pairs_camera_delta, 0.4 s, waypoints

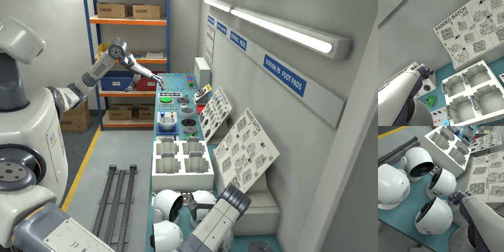R 85 336 847, -3 93 37, -7 -37 93, 96, tips 15 -37 106, 21 130 107, 4 130 108, -13 131 105, -31 124 85. L -203 -155 1222, -4 88 47, -96 9 -26, 96, tips 15 36 106, 21 -130 107, 4 -130 108, -13 -131 105, -31 -124 85. Base. Camera 929, 4 -88 -47

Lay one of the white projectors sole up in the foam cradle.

R: position x=+17 y=-19 z=+99 rotation rx=+0.0 ry=+0.1 rz=-0.1 thumb thumb_x=+0 thumb_y=+0 thumb_z=-1 middle middle_x=+0 middle_y=+0 middle_z=+0 ring ring_x=+0 ring_y=+0 ring_z=+0 little little_x=+0 little_y=+1 little_z=-1 | L: position x=+0 y=+0 z=+2 rotation rx=-0.1 ry=+0.0 rz=+0.0 index index_x=+0 index_y=+0 index_z=+1 middle middle_x=+0 middle_y=+0 middle_z=+0 ring ring_x=+0 ring_y=+0 ring_z=+0 little little_x=+0 little_y=-1 little_z=-1 | base forward=+0 left=+0 turn_left=+0.0
